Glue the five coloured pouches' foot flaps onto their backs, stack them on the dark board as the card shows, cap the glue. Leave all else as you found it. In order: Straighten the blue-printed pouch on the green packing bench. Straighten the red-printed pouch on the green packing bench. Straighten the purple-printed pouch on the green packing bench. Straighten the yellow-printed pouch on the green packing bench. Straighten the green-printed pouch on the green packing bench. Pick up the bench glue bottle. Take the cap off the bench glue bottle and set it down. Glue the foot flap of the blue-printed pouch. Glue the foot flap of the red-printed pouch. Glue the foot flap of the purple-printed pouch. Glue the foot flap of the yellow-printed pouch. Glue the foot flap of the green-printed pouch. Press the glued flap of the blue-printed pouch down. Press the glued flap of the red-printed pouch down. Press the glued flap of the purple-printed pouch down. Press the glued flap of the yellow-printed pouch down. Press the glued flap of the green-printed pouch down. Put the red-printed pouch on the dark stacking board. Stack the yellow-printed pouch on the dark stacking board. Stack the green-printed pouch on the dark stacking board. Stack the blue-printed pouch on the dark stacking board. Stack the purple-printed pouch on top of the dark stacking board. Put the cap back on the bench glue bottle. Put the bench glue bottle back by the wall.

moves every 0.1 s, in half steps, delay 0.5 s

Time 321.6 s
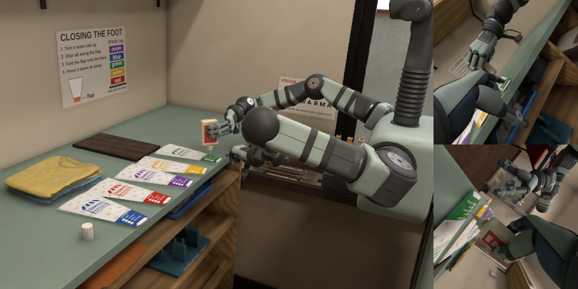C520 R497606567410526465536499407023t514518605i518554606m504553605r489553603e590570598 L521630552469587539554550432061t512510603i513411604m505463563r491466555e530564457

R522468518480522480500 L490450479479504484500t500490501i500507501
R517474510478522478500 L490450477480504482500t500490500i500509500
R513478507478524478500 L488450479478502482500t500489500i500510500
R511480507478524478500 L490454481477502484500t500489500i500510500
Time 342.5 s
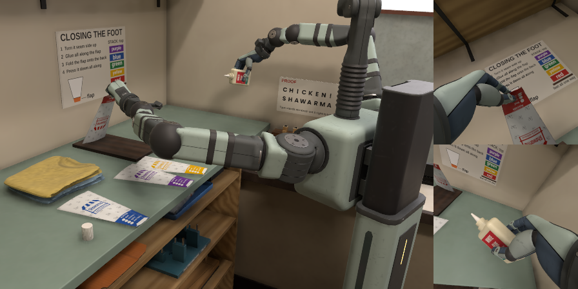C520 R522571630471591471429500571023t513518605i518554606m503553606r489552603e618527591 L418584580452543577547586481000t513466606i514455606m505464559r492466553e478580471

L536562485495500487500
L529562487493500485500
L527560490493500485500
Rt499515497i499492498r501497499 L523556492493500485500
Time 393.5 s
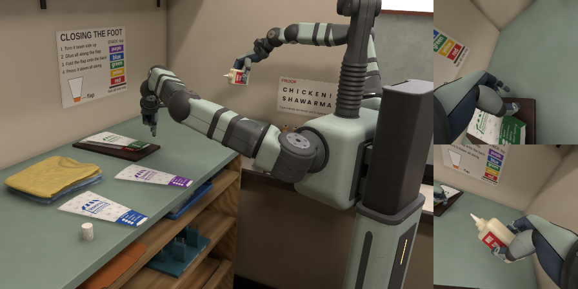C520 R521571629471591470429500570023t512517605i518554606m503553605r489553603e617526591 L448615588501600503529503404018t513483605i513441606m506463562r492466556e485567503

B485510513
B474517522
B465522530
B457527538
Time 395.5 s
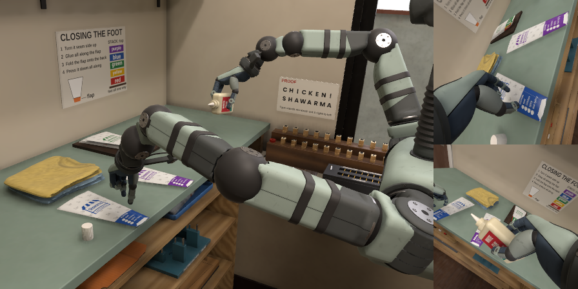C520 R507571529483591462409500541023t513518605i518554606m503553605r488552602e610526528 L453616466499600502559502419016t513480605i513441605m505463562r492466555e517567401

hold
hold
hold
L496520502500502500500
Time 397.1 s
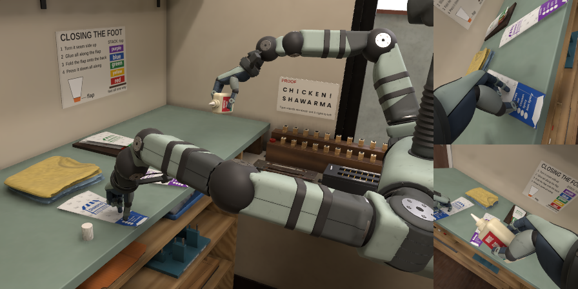C520 R507571530483591462409500541023t512518605i517554606m503553605r489553603e611526528 L450628468498600502557502418013t512478604i513441605m505463562r492466555e515573402

L513490493t502507501
L519476492t501506501
L529466487t500501500e504492478
L523474490t499498500
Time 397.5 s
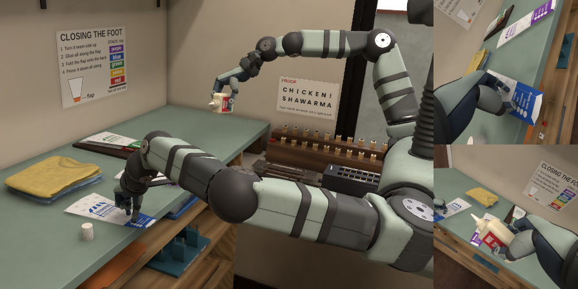C520 R507571530483591462409500541023t512518605i517554606m503553605r489553603e610526528 L456628465499600502558502418012t512477604i513441605m505463562r492466555e515573394

L511488495
Lt499498500
hold
L502500498502498500500
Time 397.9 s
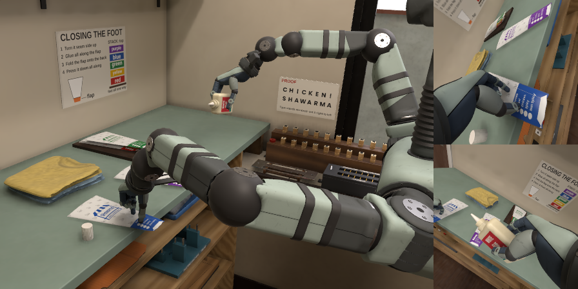C520 R506571530483591462409500541023t512518605i517554606m503553605r489553603e610526528 L460625463499600502558502419018t514483605i513441605m505463562r492466555e516572389

L511500493512494503500
L521500488525488508500
L524500484533486509500
L524500484533486509500
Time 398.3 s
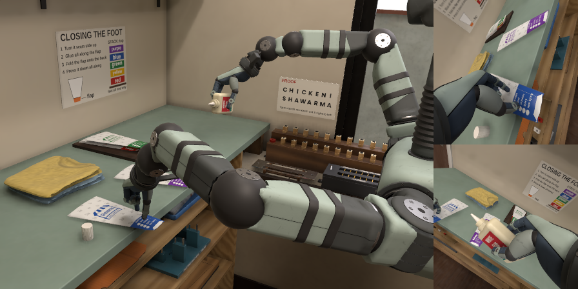C520 R507571530483591462409500541023t512518605i517554606m503553605r489553603e610526528 L462623463499600502558502419016t513481605i513441605m505463562r492466555e516571387

L525502488531486509500
L525502488533486509500
L525502488533484509500
L525502486533484509500
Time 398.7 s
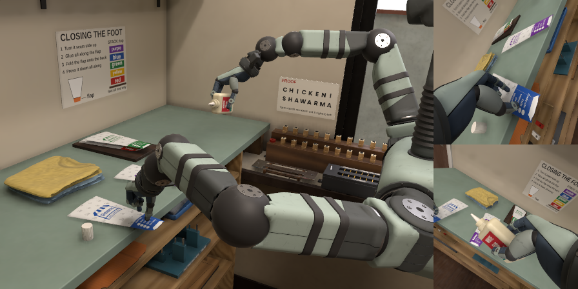C520 R507571530483591462409500541023t512518605i517554606m503553605r489553603e610526528 L464623461495599514563514423016t513481605i513441605m505463562r492466555e517574379

L525502488531486509500
L525504488531486511500
L525504488533488511500
L525506490533488513500
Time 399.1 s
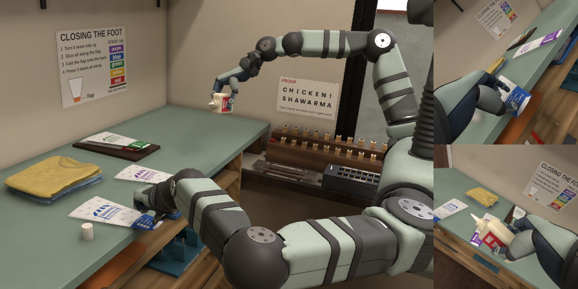C520 R507571530483591462409500541023t512518605i517554606m503553605r489553603e610526528 L469624459485592537569536437016t513481605i513441605m505463562r492466555e522582364

L523508492530492519500
L519512494526494524500
L513514495521496530500
L510516499517498534500e496554518
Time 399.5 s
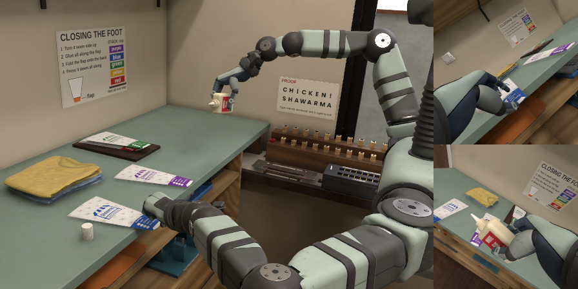C520 R507571530483591462409500541023t512518605i517554606m503553605r489553603e610526528 L474624457474580555572554456016t513481605i513441605m505463562r492466555e528589354

L508518501515500536500
L506518501515500536500
L504518500515500536500
L500516502513500535500
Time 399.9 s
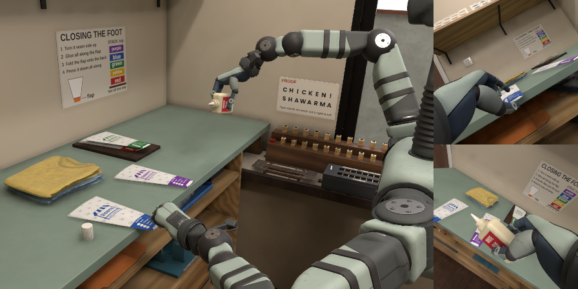C520 R507571530483591462409500541023t512518605i517554606m503553605r489553603e610526528 L478625456460562568565571473016t513481605i513441605m505463562r492466555e531597350

L487510507510500527500
L473506514506500517500
L462502517
L460500514
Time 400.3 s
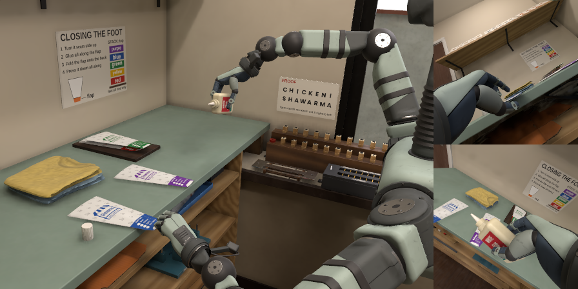C520 R507571530483591462409500541023t512518605i517554606m503553605r489553603e610526528 L478629455447542573545587483016t513481605i513441605m505463562r492466555e530608354

L475496508
hold
hold
Lt500497500i500502500
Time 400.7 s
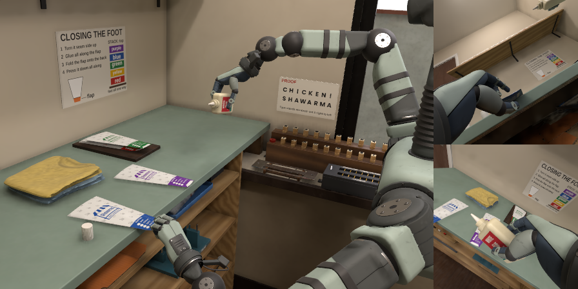C520 R507571530483591462409500541023t512518605i517554606m503553605r489553603e610526528 L474631457441527576529595489016t513481605i513441605m505463562r492466555e528616362

Lt500494500i500505500
Li500505500
Lt500495500i500505500
L502498500t500495500i500505500
Lt500495500i500505500
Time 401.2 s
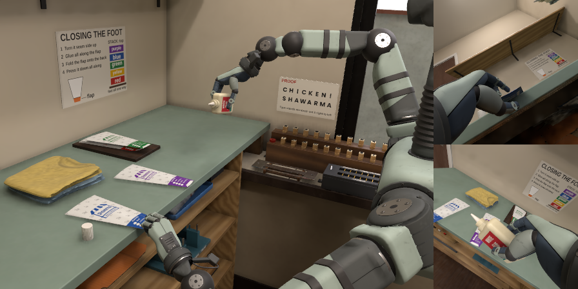C520 R507571530483591462409500541023t512518605i517554606m503553605r489553603e610526528 L469631459441527576529595489016t513481605i513441605m505463562r492466555e526616365

Lt500495500i501506500
Lt500495500i501506500
Lt500494500i501506500
Lt500494499i501507499
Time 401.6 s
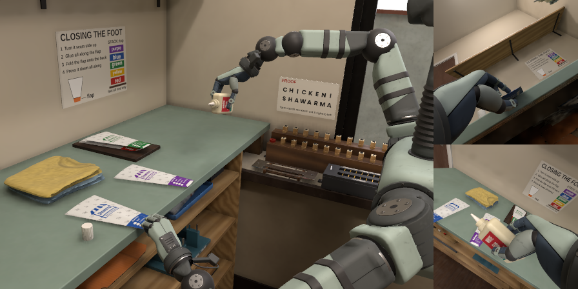C520 R507571530483591462409500541023t512518605i517554606m503553605r489553603e610526528 L469631459441528576530595489008t513475605i513446606m505463562r492466555e527616365

Lt500493499i501507498
Lt500493500i501508498
Li500503499
Lt500495498i501506498m500500499r500500499
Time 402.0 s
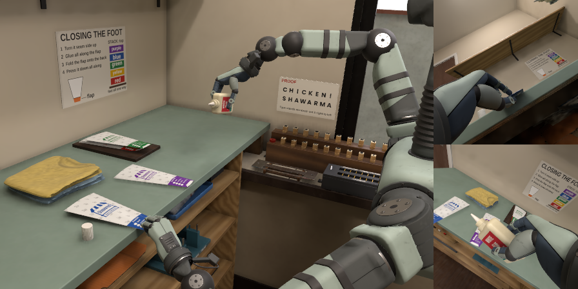C520 R507571530483591462409500541023t512518605i517554606m503553605r489553603e610526528 L469631459441528576530595489000t513469605i514452606m505463562r492466555e526616365

Lt500494498i501509497m500500498r500500498
hold
Lm500500498r500500498
hold
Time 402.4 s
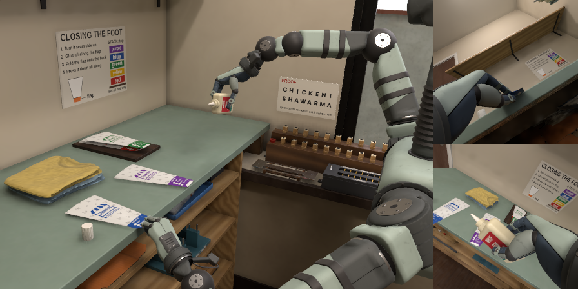C520 R507571530483591462409500541023t512518605i517554606m503553605r489553603e610526528 L469631459441527576530595489000t513466605i514455606m505463562r492466555e526616365

hold
L500472502498500496500
Rt500515497i500492498 L496442504497500492500
L490422503495500489500
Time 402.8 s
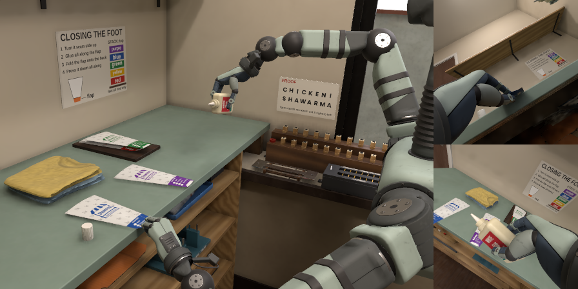C520 R507571530483591462409500541023t512518605i517554606m503553605r489553603e610526528 L469631459441528576530595489000t512466605i514455606m505463560r492466553e526616365

L486416505495500487500e498450476
L477406508495500486500e500450478
L473402510496500484500
L469398511495500486500
L465398513495500489500
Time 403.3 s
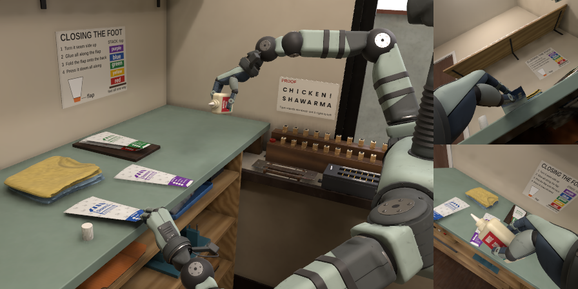C520 R507571530483591462409500541023t512518605i517554606m503553605r489553603e610526528 L468623459442531575534593487000t512466606i514455606m505463559r492466553e526612363

L458404516497500494500
L454408516498498498500
L449412505500494500500
L449420491500486500500e488472525
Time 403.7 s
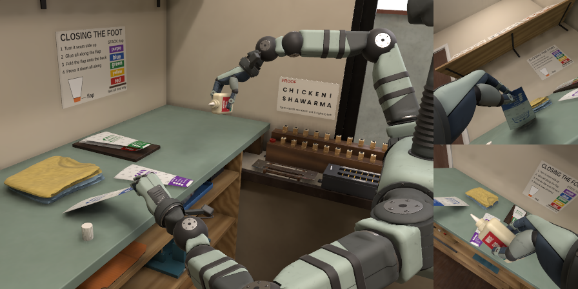C520 R507571530483591462409500541023t512518605i518554606m503553606r489553603e610526528 L462603461446540574544589484000t512466605i514455606m505463559r492466553e526600358

L453434466500476500500e495480512
L459452442500468500500
L464466430500464500500
L470474433500464500500
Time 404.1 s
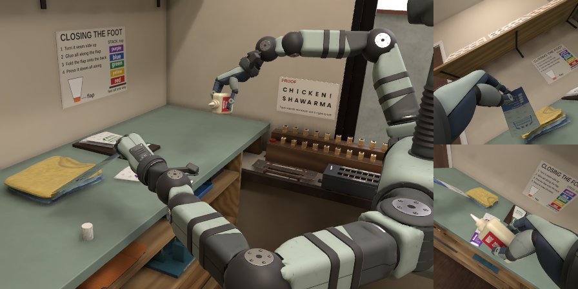C520 R507571530483591462409500541023t512518605i518554606m503553606r489553603e610526528 L452583465447544573547587482000t512466605i514455606m505463559r492466553e523589362

L484484460500478500500
L497494488
hold
hold
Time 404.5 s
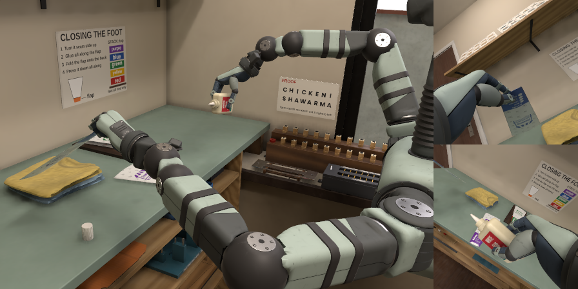C520 R507571530483591462409500541023t512518605i518554606m503553606r489553603e610526528 L441571456434544562550586492000t512466605i514455606m505463559r492466553e522584363

hold
hold
hold
hold
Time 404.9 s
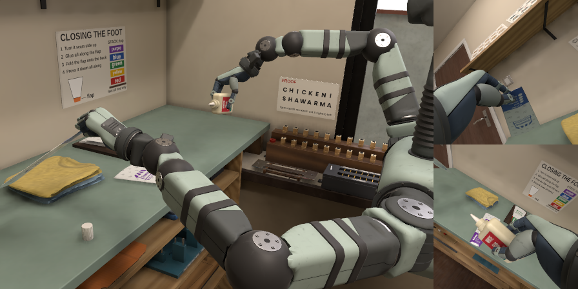C520 R507571530483591462409500541023t512518605i518554606m503553606r489553603e610526528 L438568448427544552550586498000t512466605i514455606m505463559r492466553e523582362

B501499499
B507495494
B516488485
Rt502515497r500498499 B526481476
B535474468
B542468461
B546463456
B549461453
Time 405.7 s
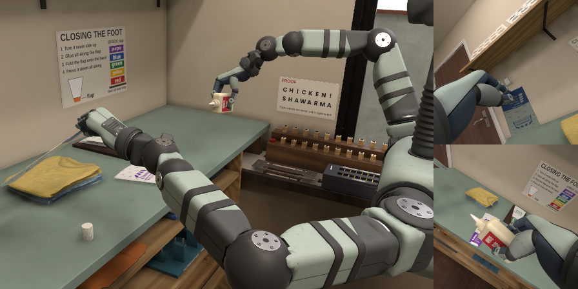C520 R507571531483591463409500542023t512518605i518554606m503553606r489553603e610526529 L437568450427543553550586498000t512466606i514455606m505463559r492466553e522582364

B551460452
B550461453
B546464456
B541468461
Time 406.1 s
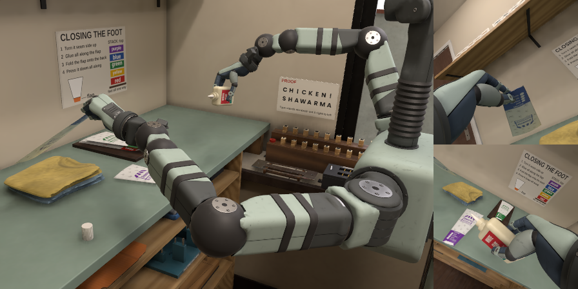C520 R507572558480591464413500550023t513518605i518554606m503553605r489552602e610526546 L430569483432544559550586493000t512466605i514455606m505463559r492466553e507582390

B535473467
B526480476
B516487484
B507495493
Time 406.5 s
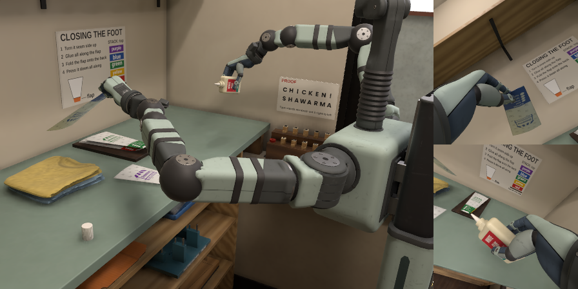C520 R513571599474591467421500562023t513518605i518554606m503553605r489552602e614526572 L427569536442544568549586486000t512466605i514455606m505463559r492466553e489582431

hold
Rt500515497r500499500
hold
hold
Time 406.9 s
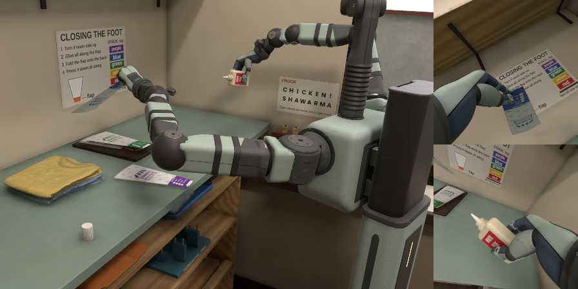C520 R521572627471591470428500569023t513518605i518554606m503553605r489552602e619526589 L429569573449544574547586481000t512466605i514455606m505463559r492466553e480582462

hold
hold
hold
hold
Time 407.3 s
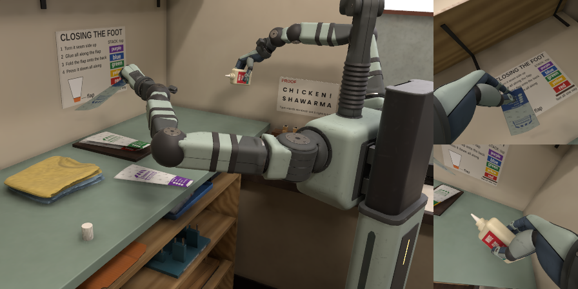C520 R523571629471591471429500570023t513518605i518554606m503553605r489552602e619526591 L429568576449543575547586481000t512466605i514455606m505463559r492466553e479582465

hold
L504528496
L507558495502498500500
L505572492
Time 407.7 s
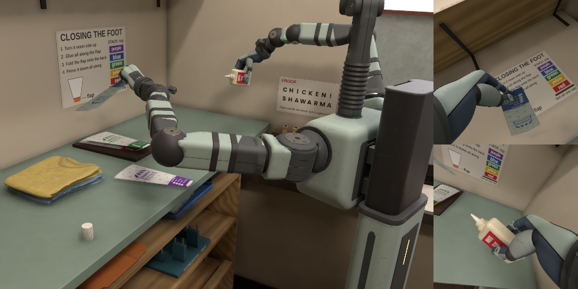C520 R522571630471591470429500570023t512518605i518554606m503553606r489553603e619526591 L429569577450544574547586481000t512466605i514455606m505463559r492466553e479582466

L505570492
L505568494502500500500
L504568496
L509566495498500496500e500530502
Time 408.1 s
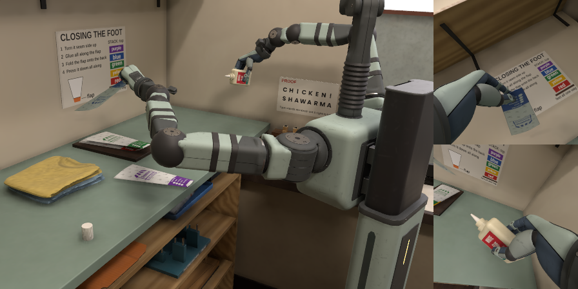C520 R522571629471591470429500570023t512518605i518554606m503553606r489553603e619526591 L430571576450544575547586481000t512466605i514455606m505463559r492466553e479583465

L517566494497498490500
L525560490496498484500
L529558491494500481500
L529554491494500481500
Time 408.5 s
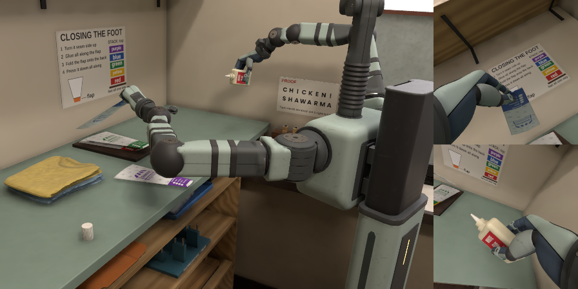C520 R522571629471591471429500570023t512518605i518554606m503553606r489553603e619526591 L430586575449543575547586483000t512466605i514455606m505463559r492466553e479589464

L525550492494500481500
L519544494494500483500
L513540495493500487500
L508524497497500492500t501496499i501505499
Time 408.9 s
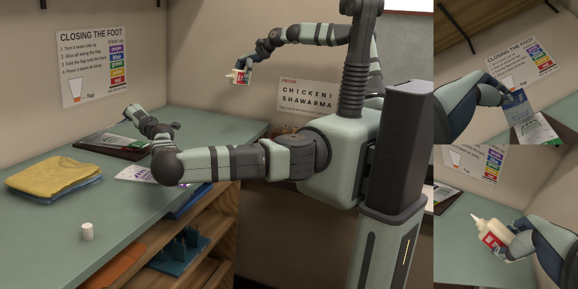C520 R522571629471591470429500570023t512518605i518554606m503553606r489553603e619526591 L433601573452548573554582481000t512466605i514455606m505463559r492466553e479593463

Lt500502499i500499499m500500502r500500502
Lt500505499i499496499m500500503r500500503
Lt500506499i499495499
Lt500505499i499495500
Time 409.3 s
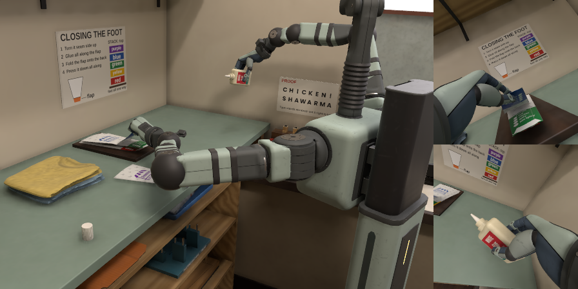C520 R522571629471591470429500570023t512518605i518554606m503553606r489553603e619526591 L438613572459557571564573478000t512466605i514455606m505463559r492466553e480595461

Li500498500
Lt500501500
Lt500499500
hold
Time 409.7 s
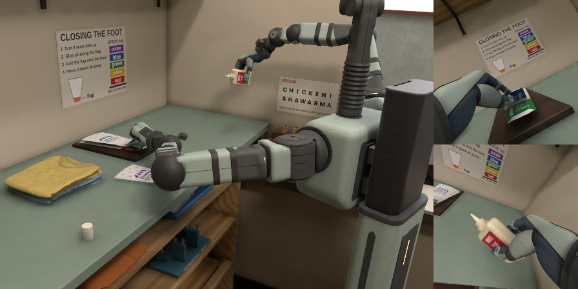C520 R522571629471591471429500570023t512518605i518554606m503553606r489553603e619526591 L439616571461560570567570477000t512468605i514453605m505463561r492466554e480595461

hold
L500498500495504487500t500502500i499498500
L500500502488506473500t500503500i499497500
L498500500487506465500t500504500i499497500
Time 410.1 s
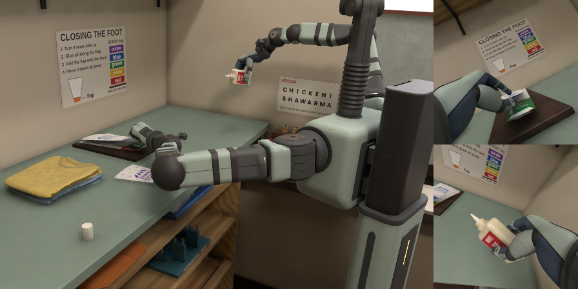C520 R522571629471591471429500570023t512518605i518554606m503553606r489553603e619526591 L439616571461560570567571477003t512472604i513450605m505463562r492466556e480595461

L500500500485506464500i500498500
L500502498485506464500t501503500i500497500
L500502498485504464500e494482526
L500502498485502464500t500504500i499495500
L500502500485502464500t500502500i500498500
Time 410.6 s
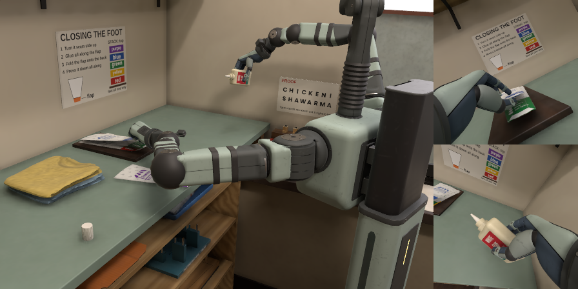C520 R522571629471591471429500570023t512518605i518554606m503553606r489553603e619526591 L439616572469566568573563472005t512473604i513448605m505463562r492466556e480592460

L502504500485502464500t500504500i500495500
L502506498483500466500t500502500i500498500
L502506498483500466500t500505500i500495500
L502506500485500468500t500502500i500498500
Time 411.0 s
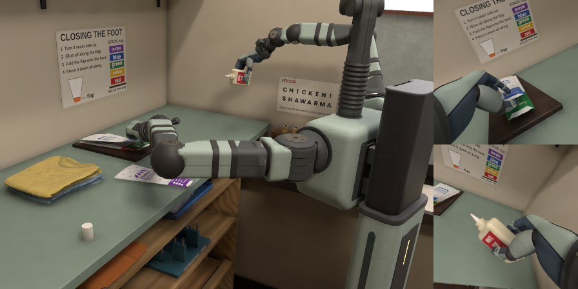C520 R522571629471591471429500570023t512518605i518554606m503553606r489553603e619526591 L439618571491578562585538464010t513476604i513445605m505463562r492466556e479588463

L504504498492500481500t500505500i500496500
L506498497t500502500i500499500
L509496495t500505500i500496500
L508498497t500502500i500498500
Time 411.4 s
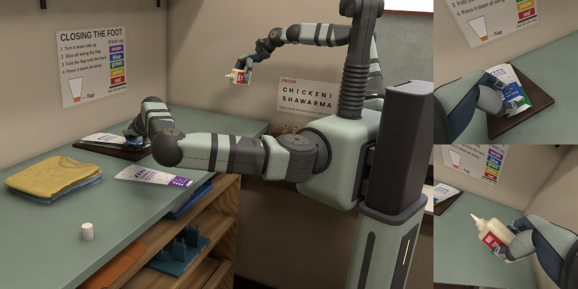C520 R522571629471591471429500570023t512518605i518554606m503553606r489553603e619526591 L439619571513584552591511460015t513480604i513441605m505463562r492466556e479583470

L508500497500500502500t500505500i500495500
L506500497t500506500i500494500
L506498499502500502500
hold
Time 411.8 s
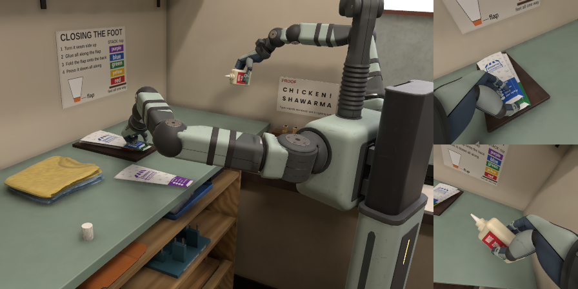C520 R522571630471591470429500570023t512518605i518554606m503553606r489553603e619526591 L440620571526585547592494460021t512484604i513437605m505463562r492466556e479580476

L502498498500500500500
L500496498
L504484498502500504500t500503500i500497500
L506466499503500508500t500501500i500499500e501498494
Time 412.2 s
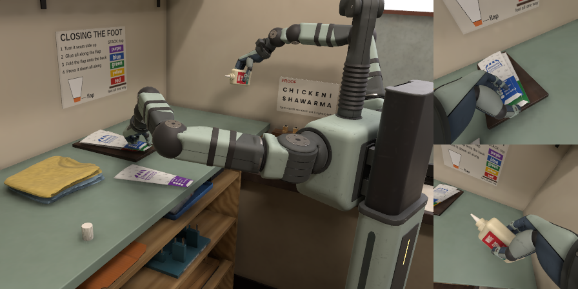C520 R522571629471591470429500570023t512518605i518554606m503553606r489553603e619526591 L441620570525585547592495460028t512489604i513432605m505463562r492466556e479581475

L502438500503500508500t500504500i500496500e502484504
L500422502t501506500i500494500e504468516
L500444502i500494500
L502478500t500504500
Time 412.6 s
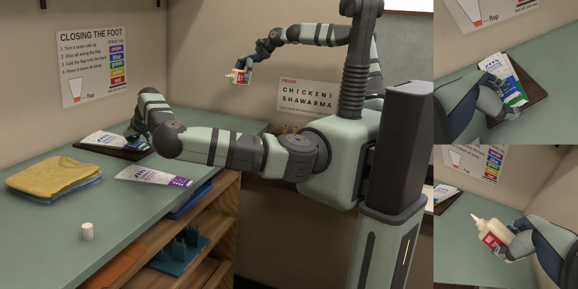C520 R522571629471591471429500570023t512518605i518554606m503553606r489553603e619526591 L442620570525585547592495460033t512492604i513430605m505463562r492466556e479581474

hold
hold
L507504511493512507500t500497500i500502500
L512510521485524515500t500496500i500504500
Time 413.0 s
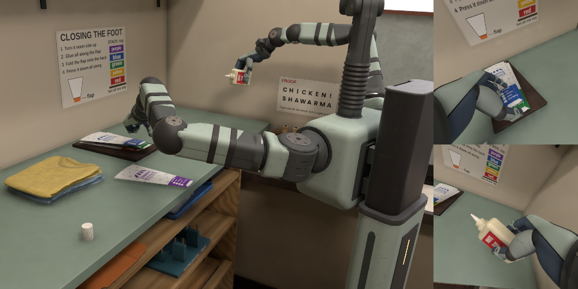C520 R522571629471591471429500570023t512518605i518554606m503553606r489553603e619526591 L441608570521585549592500460039t512495604i513425605m505463562r492466556e479577475

L514512525482528518500t500496500m500500498r500500498
L514512525482528518500m499500500r501500500
L516512526482530518500t500495500i500505500r500500501
L516512526482530518500i500506500m500500501r500500501
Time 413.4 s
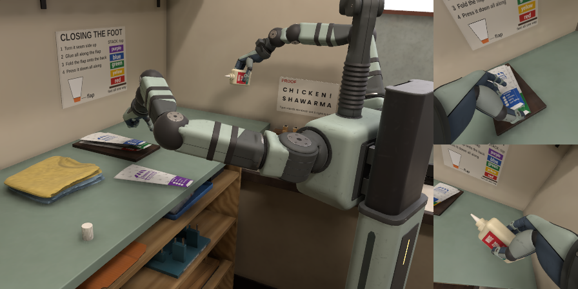C520 R522571629471591470429500570023t512518605i518554606m503553606r489553603e619526591 L441606570521585548592500460044t512500604i513422605m505463562r492466556e479575476

L514512523482528518500t500495500
L516512524482528516500t500495500i500505500
L516512524482528516500i500505500
L514512523482528518500t500495500i500505500
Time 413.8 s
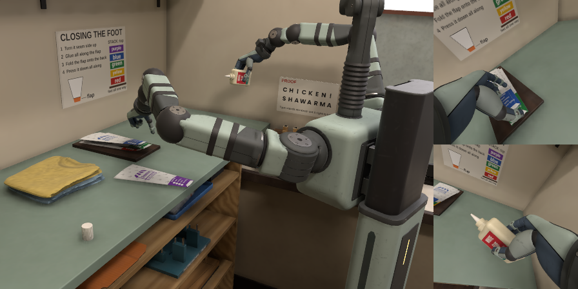C520 R522571630471591470429500570023t512518605i518554606m503553606r489553603e619526591 L443609575518592534582505443039t512496604i513426605m505463561r492466555e480573482

L514512523482528518500i500505500
L514512521484526517500t500496500i500505500
L511506513491516509500t500496500i500505500
L506500503496506504500t500496500i500503500
